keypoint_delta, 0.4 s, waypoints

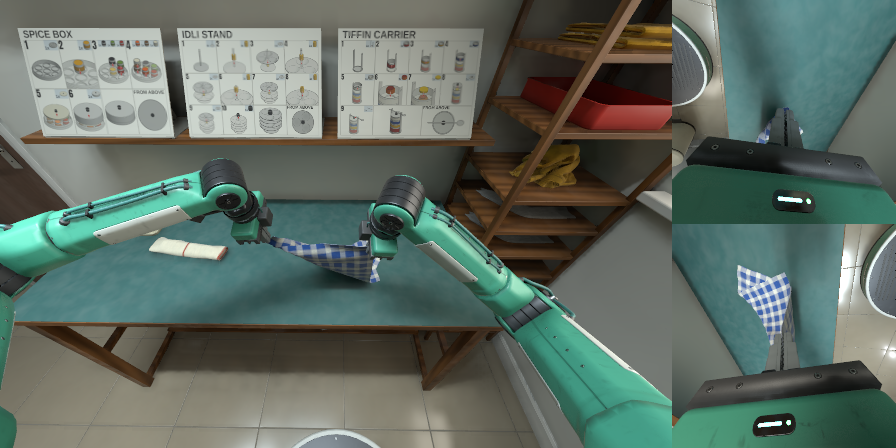R 86 435 393, -10 93 36, -1 36 -93, 2. L -181 432 428, 9 95 31, -1 -31 95, 2. Base. Head 0 42. Camera 1468, 0 67 74, 100 0 0

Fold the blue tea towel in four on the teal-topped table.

R521416548486512461487504467 L506420518509508472508502480 B500500500
